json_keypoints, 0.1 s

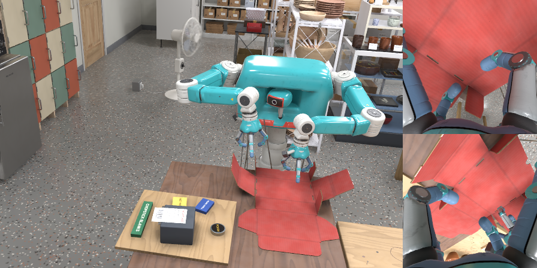R 453 -127 192, -1 17 -98, -1 98 17, 43, tips 0 -28 112, 96 0 108, 0 28 112, -92 0 112. L 448 60 96, 0 -1 -100, 1 -100 1, 42, tips 0 27 111, 96 0 108, 0 -28 111, -96 0 108. Base. Camera 1880 -166 940, -89 -11 -45, -14 99 4
{"right": {"points": [454.1, -148.1, 310.1, 453.6, -158.3, 186.5, 453.1, -96.4, 197.4], "thumb": [0.0, -28.2, 111.8], "index": [96.1, 0.0, 108.4], "middle": [0.0, 28.0, 111.5], "ring": [-92.0, 0.0, 112.2]}, "left": {"points": [448.4, 60.7, 216.0, 448.2, 29.0, 96.2, 447.9, 90.6, 95.7], "thumb": [0.0, 27.4, 111.3], "index": [96.0, 0.0, 108.5], "middle": [0.0, -27.6, 111.0], "ring": [-96.4, 0.0, 108.0]}, "base": [0.0, 0.0, 0.000]}

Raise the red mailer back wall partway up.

{"right": {"points": [454.1, -148.1, 309.8, 453.8, -176.2, 183.0, 453.0, -78.3, 200.2], "thumb": [0.0, -50.5, 123.5], "index": [83.0, 0.0, 118.0], "middle": [0.0, 52.2, 123.8], "ring": [-83.0, 0.0, 118.2]}, "left": {"points": [448.4, 60.7, 215.5, 448.2, 29.0, 95.7, 447.9, 90.7, 95.2], "thumb": [0.0, 26.7, 110.6], "index": [96.1, 0.0, 108.4], "middle": [0.0, -27.4, 110.8], "ring": [-96.5, 0.0, 107.9]}}
